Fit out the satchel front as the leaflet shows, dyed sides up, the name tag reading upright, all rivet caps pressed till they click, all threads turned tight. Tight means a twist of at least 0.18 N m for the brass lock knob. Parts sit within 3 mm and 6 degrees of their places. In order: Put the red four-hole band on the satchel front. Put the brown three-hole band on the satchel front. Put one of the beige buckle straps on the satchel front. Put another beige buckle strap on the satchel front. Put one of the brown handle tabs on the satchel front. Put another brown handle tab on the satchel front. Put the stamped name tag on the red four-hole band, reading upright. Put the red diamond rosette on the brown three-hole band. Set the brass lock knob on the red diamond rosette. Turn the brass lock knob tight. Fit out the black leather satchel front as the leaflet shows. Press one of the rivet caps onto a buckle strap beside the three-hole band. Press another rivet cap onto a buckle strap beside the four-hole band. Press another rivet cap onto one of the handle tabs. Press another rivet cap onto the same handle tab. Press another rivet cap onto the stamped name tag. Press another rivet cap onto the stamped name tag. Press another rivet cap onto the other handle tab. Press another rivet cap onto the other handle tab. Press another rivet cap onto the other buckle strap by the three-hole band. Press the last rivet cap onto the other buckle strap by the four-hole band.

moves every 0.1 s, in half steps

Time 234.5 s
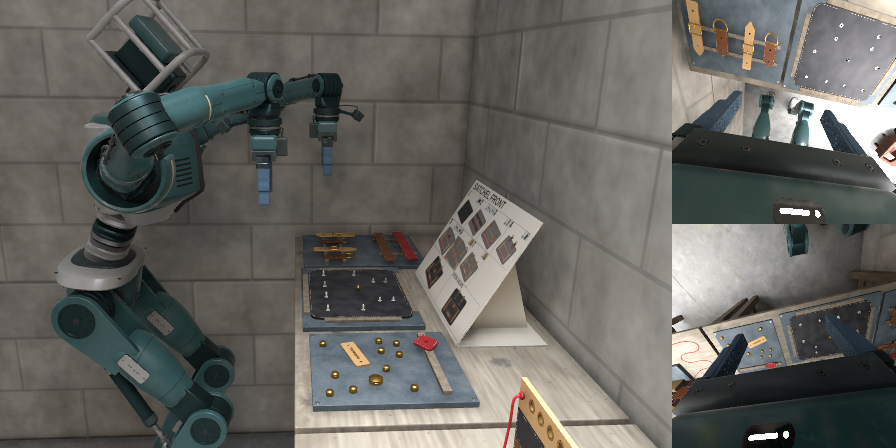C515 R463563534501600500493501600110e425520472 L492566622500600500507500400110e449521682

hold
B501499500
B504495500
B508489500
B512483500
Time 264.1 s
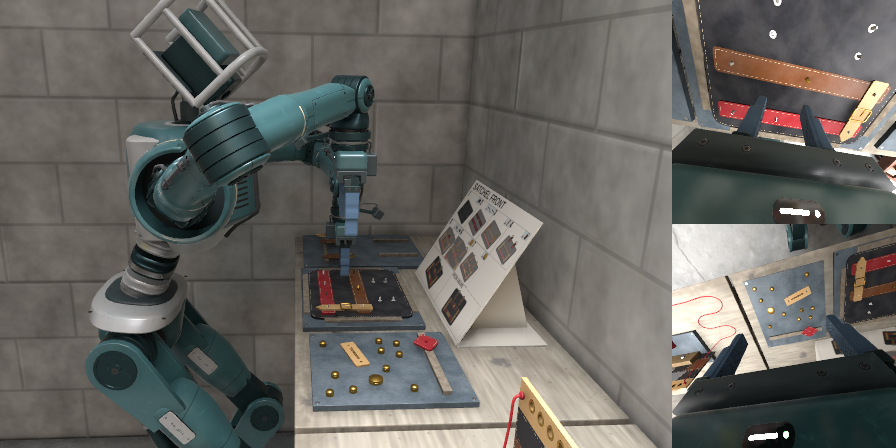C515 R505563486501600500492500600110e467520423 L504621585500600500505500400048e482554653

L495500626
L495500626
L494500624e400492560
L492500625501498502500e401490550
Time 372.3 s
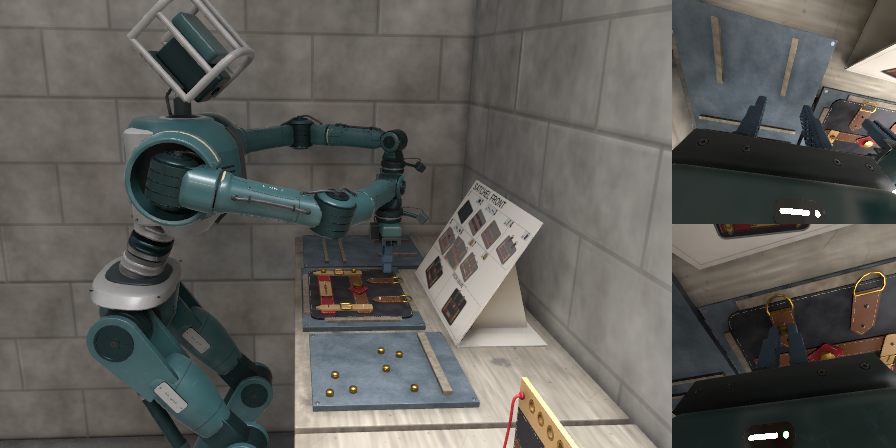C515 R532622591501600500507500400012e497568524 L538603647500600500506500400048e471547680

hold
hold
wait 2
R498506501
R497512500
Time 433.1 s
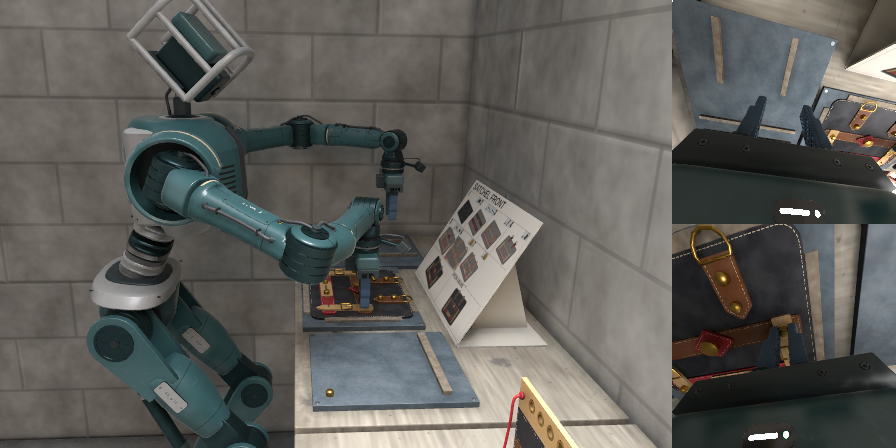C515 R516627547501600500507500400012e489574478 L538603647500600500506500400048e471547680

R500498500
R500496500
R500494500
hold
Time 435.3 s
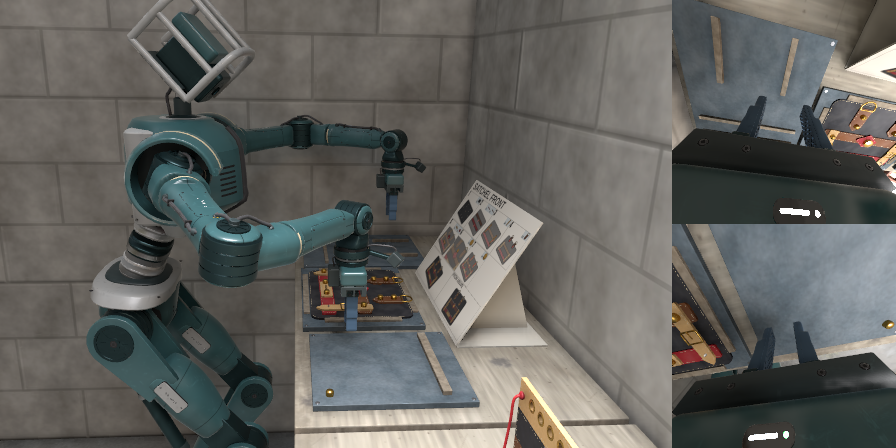C515 R507620502501600500507500400027e459562444 L538603647500600500506500400048e471547680

R476500378
R476502378
R476502378500500500500
R478504388
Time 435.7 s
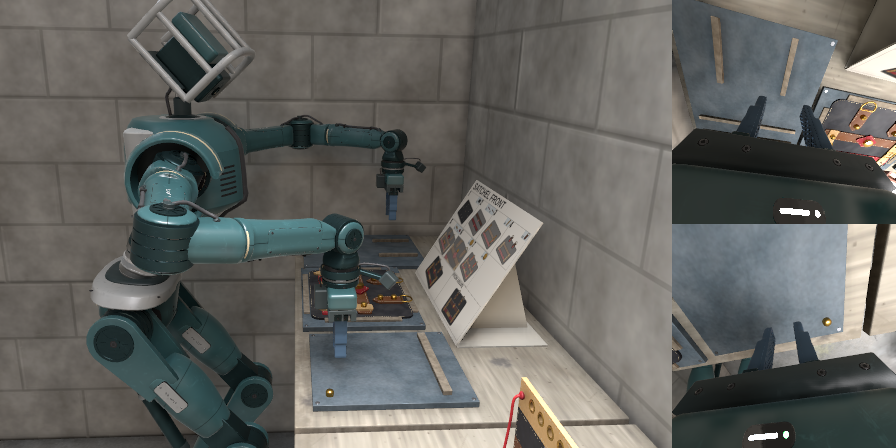C515 R501620476501600500508500400027e439554436 L538603647500600500506500400048e471547680

R482510408
R487516436
R494520467
R498518490
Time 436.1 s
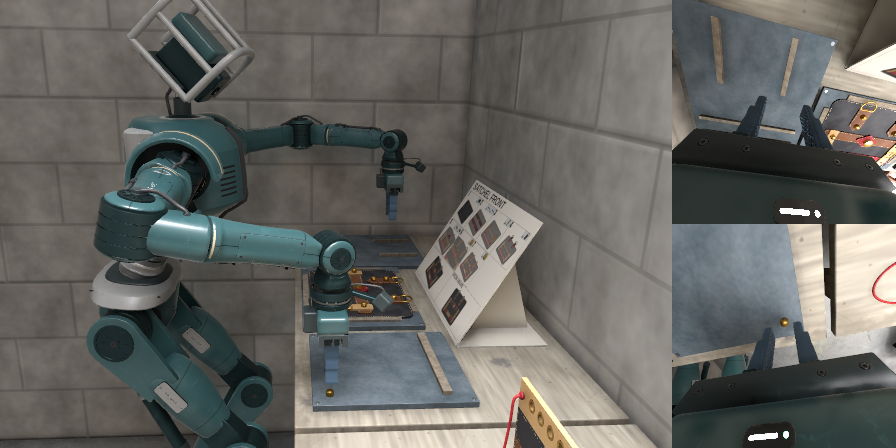C515 R498623462501600500508500400027e431550435 L538603647500600500506500400048e471547680

R500512500
R500506500
hold
hold
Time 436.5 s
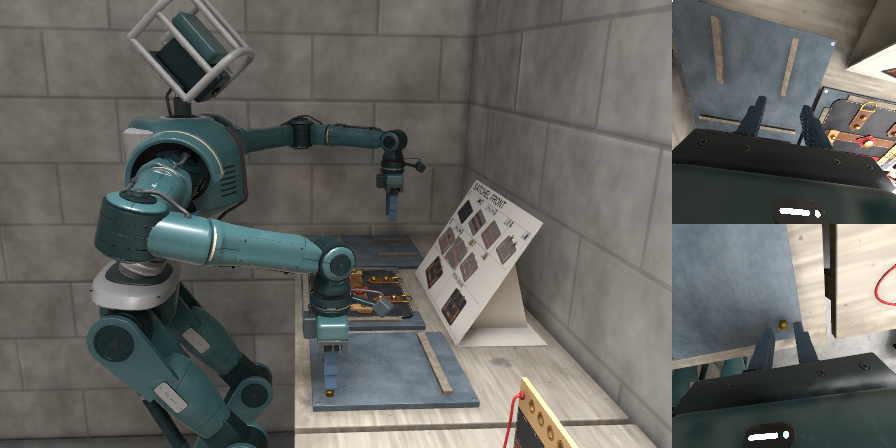C515 R498624461501600499508499400027e431550435 L538603648500600500506500400048e471547680

hold
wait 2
R498512501
R497526502
R498530501
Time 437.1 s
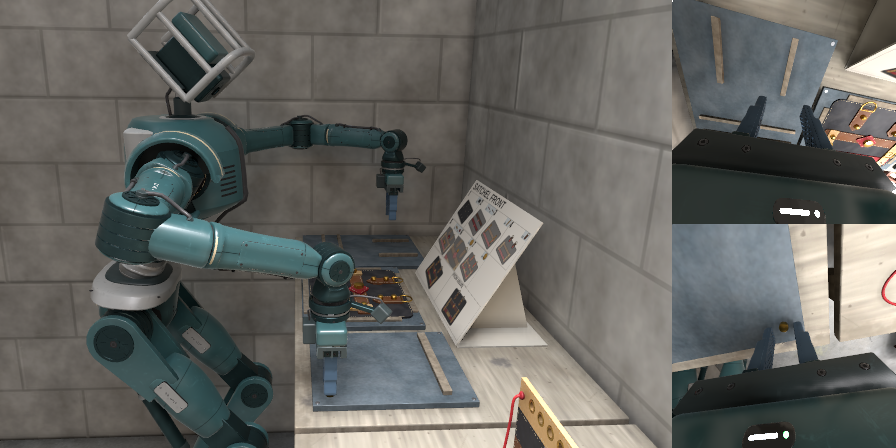C515 R498628462501600500508500400027e432551435 L538603647500600500506500400048e471547680

R500524500
R500514500
hold
hold
hold
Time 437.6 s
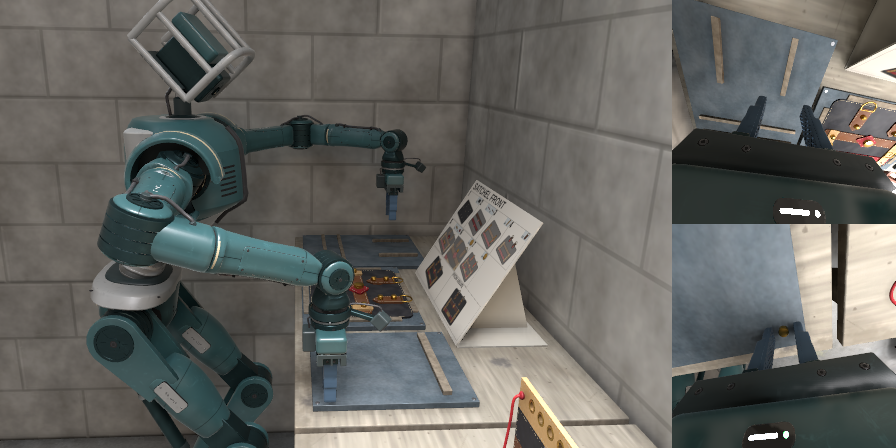C515 R498630462501600500508499400027e432552435 L538603647500600500506500400048e471547680

R500500500500500500479
hold
hold
hold
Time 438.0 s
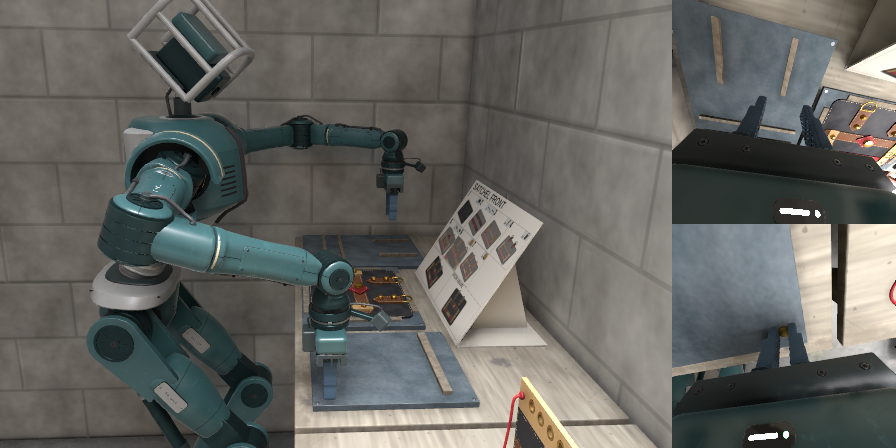C515 R498630462501600499508499400013e432552435 L538603647500600500506500400048e471547680

hold
hold
R501488502
R501470502
R500454517
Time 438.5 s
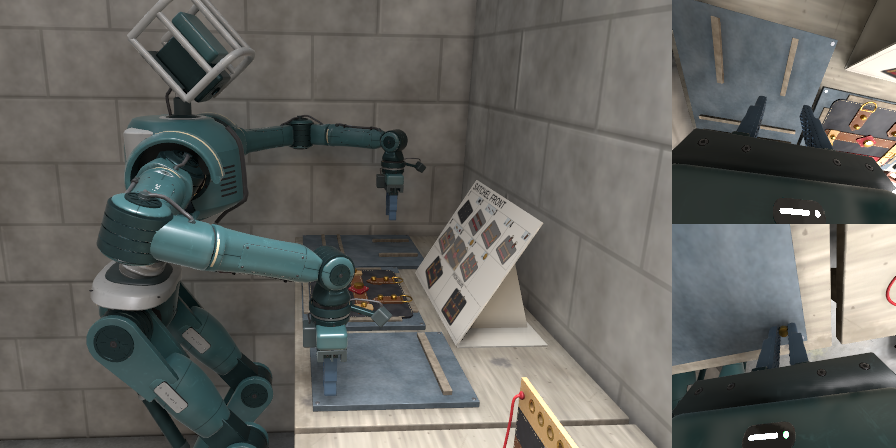C515 R498628462501600500508499400013e432551435 L538603647500600500506500400048e471547680

R499448547
R497460580
R496482606
R497496617
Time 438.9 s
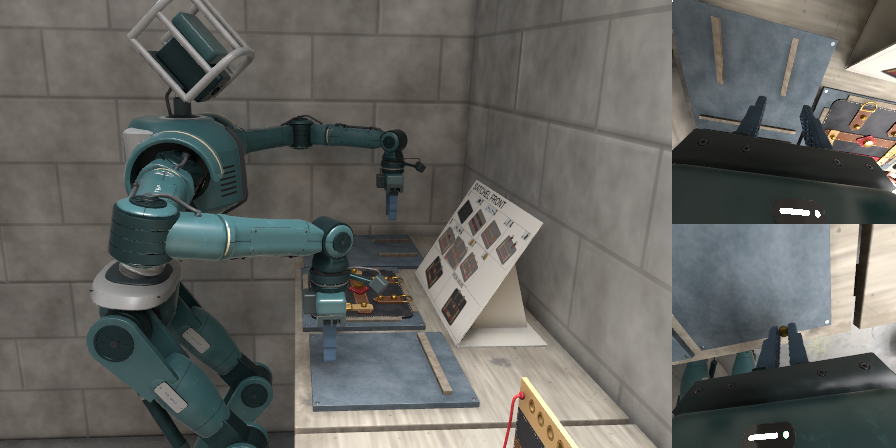C515 R498620477501600499508499400013e437553436 L538603648500600500506500400048e471547680

R497500622e578530521
R496500623
R496498623
R497500624501500502500
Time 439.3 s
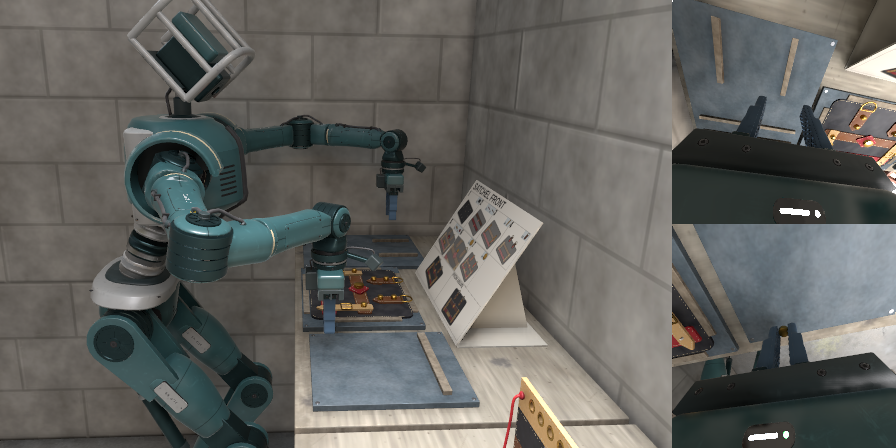C515 R497620500501600499507499400013e455561442 L538603647500600500506500400048e471547680

R497500622
R496500623
R496500623e594528588
R496500613
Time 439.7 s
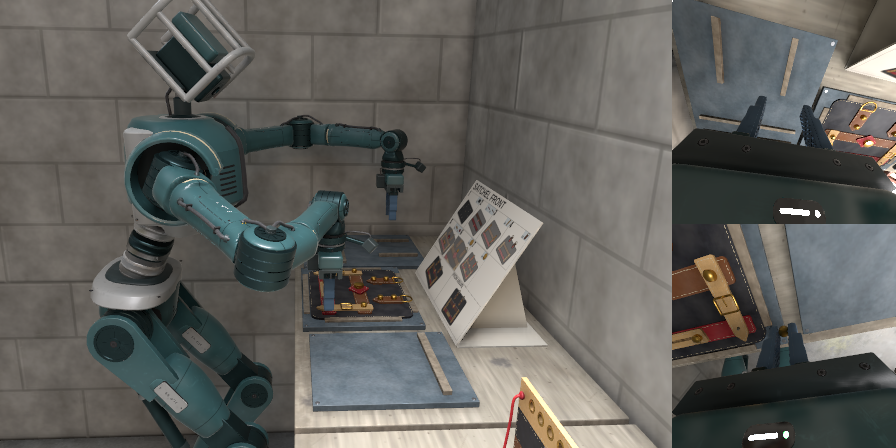C515 R497620530501600500507500400013e476569458 L538603647500600500506500400048e471547680

R497500593
R497502568
R498508538
R500510517500500500500
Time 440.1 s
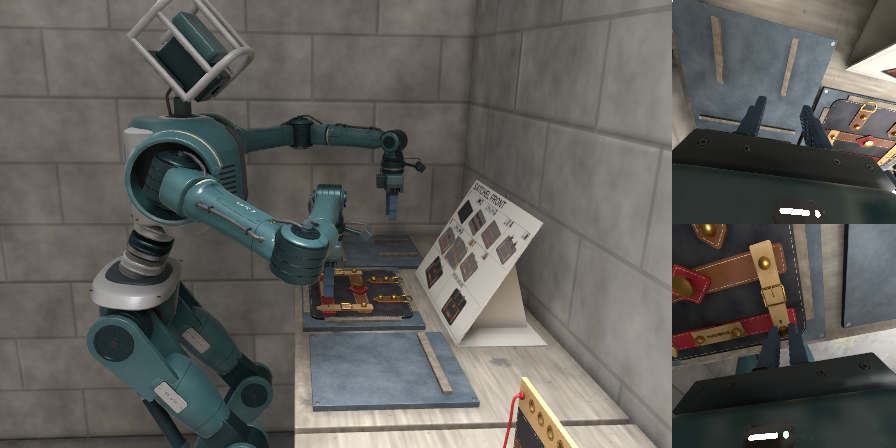C515 R496620545501600500507500400013e485572471 L538603648500600500506500400048e471547680

R501508504
R500506500
hold
hold
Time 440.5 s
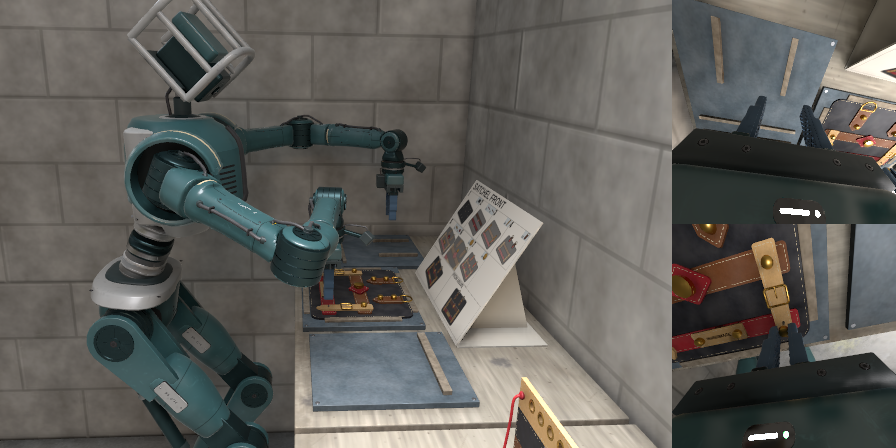C515 R496622545501600500507500400013e485573472 L538603647500600500506500400048e471547680

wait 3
R500506500
R501512502
R501516502
R501516502
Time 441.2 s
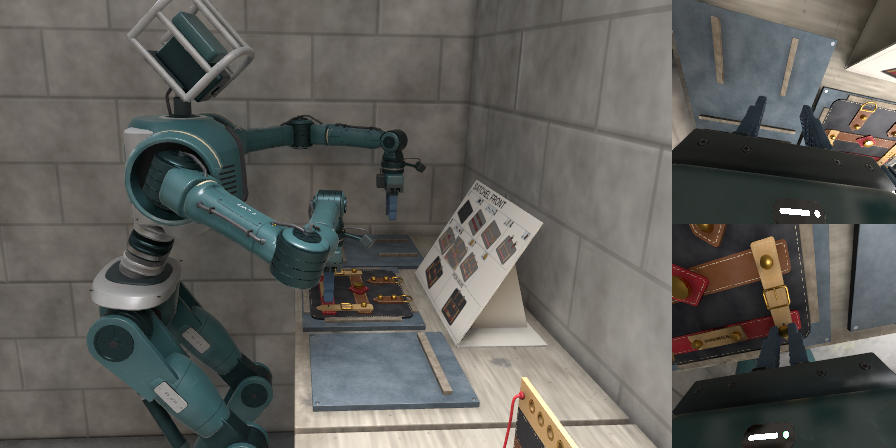C515 R496624545501600500507500400013e485574472 L538603647500600500506500400048e471547680

R500514500
R500510500
R500508500
R500508500
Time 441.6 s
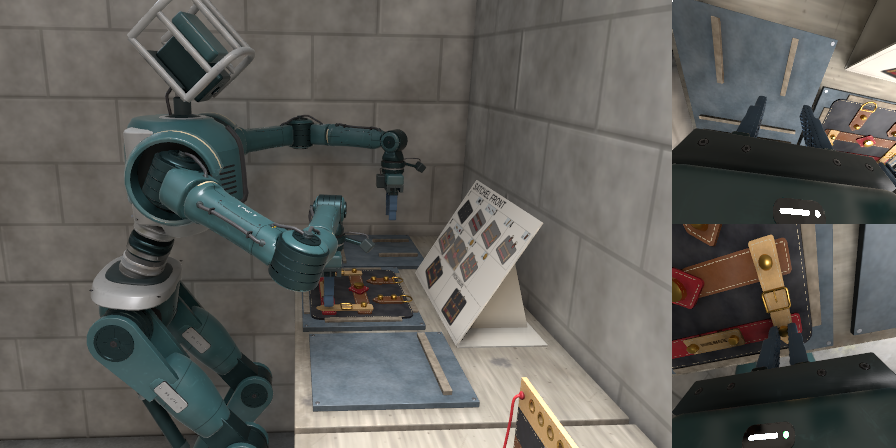C515 R496626545501600500507500400013e485575472 L538603647500600500506500400048e471547680

hold
R500502500
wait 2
R500504500
R500510500
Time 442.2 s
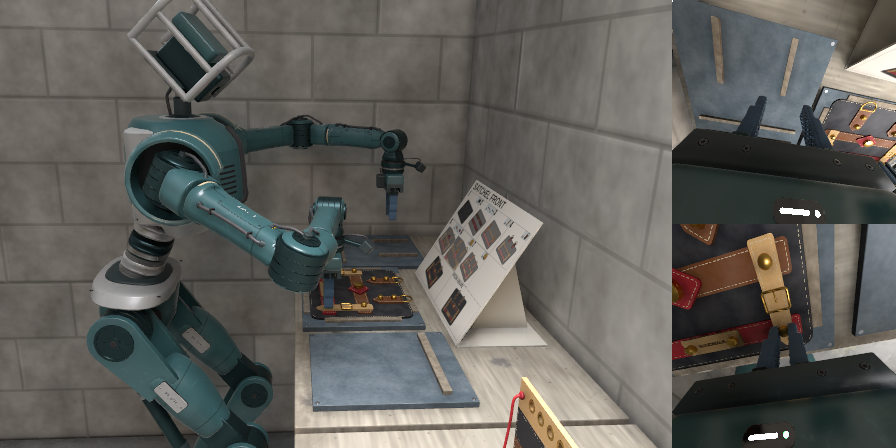C515 R496627545501600500507500400013e485575472 L538603647500600500506500400048e471547680

R500510500
R500510500
R500506500
R500502500
R500498500
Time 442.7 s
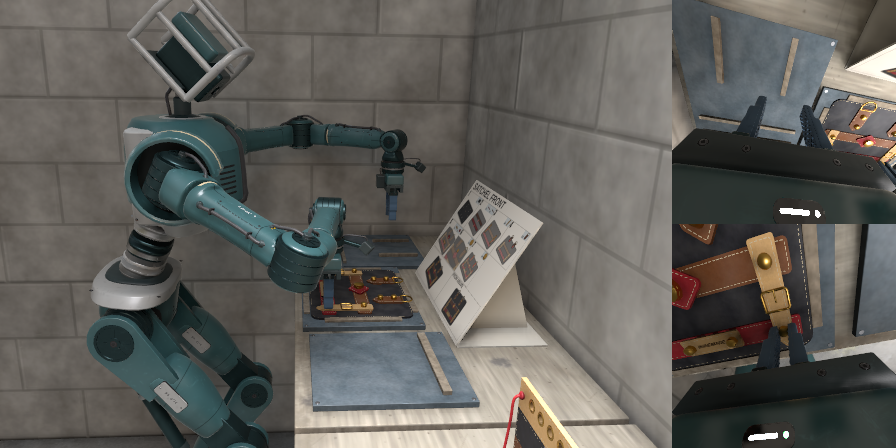C515 R496627545501600500507500400013e484575472 L538603647500600500506500400048e471547680

R500494500
hold
hold
hold
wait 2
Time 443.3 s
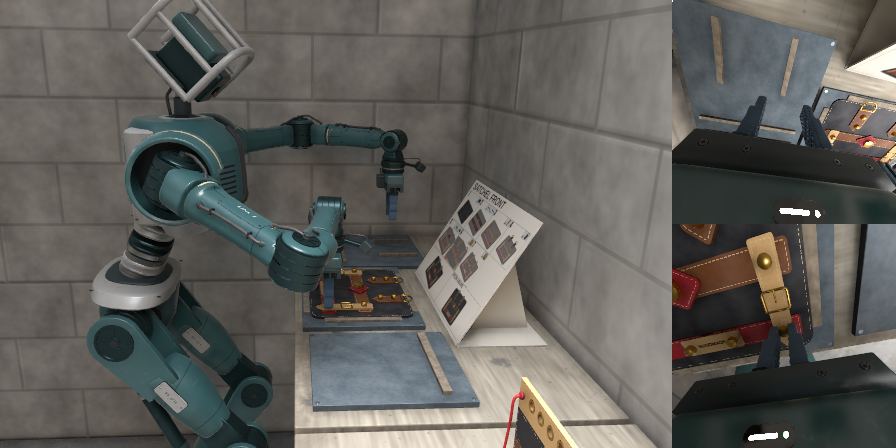C515 R496627545501600500507500400013e485575472 L538603648500600500506500400048e471547680

R500498500500500500511
hold
hold
hold
R500492500
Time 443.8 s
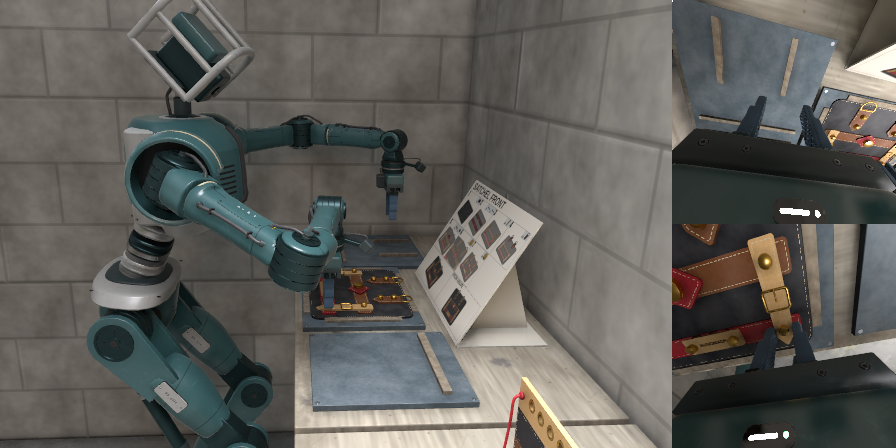C515 R496626545501600500507500400024e485575472 L538603647500600500506500400048e471547680

R500478500
R498458497
R496442491
R491430477500498500540
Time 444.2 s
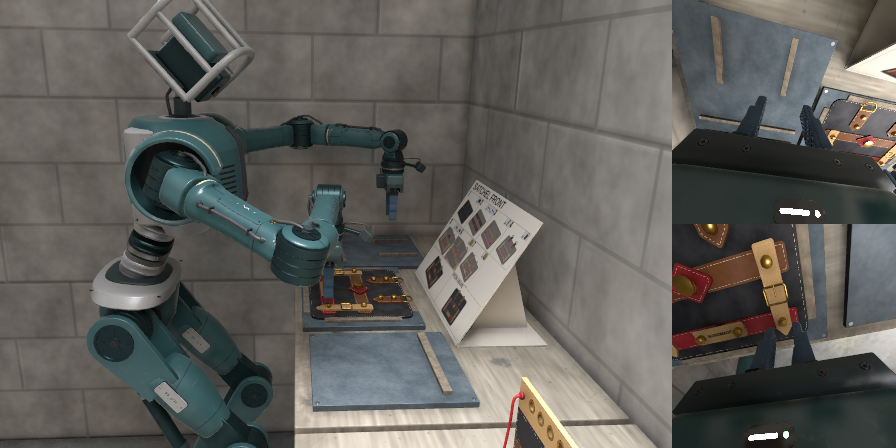C515 R496618545501600500507500400024e485571471 L538603648500600500506500400048e471547680

R484426460500498500540
R479430449498500501540
R478438444498500501533
R481450452
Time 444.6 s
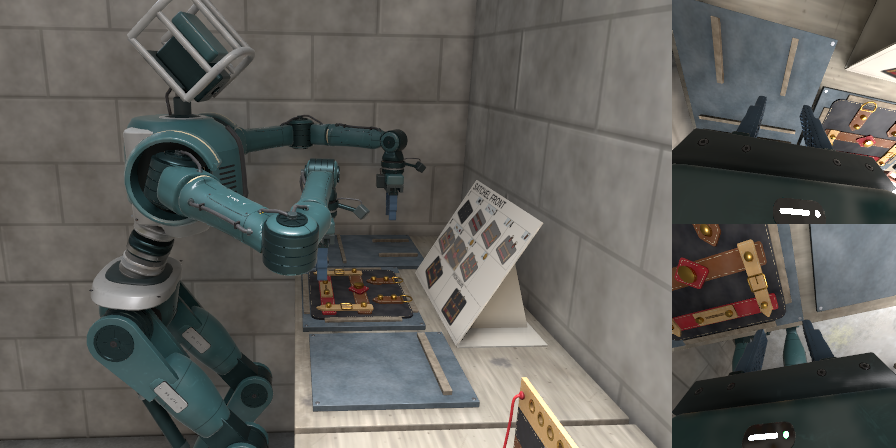C515 R492603535501600500508499400055e481564462 L538603647500600500506500400048e471547680

R487464468
R492480481
R497492492
hold
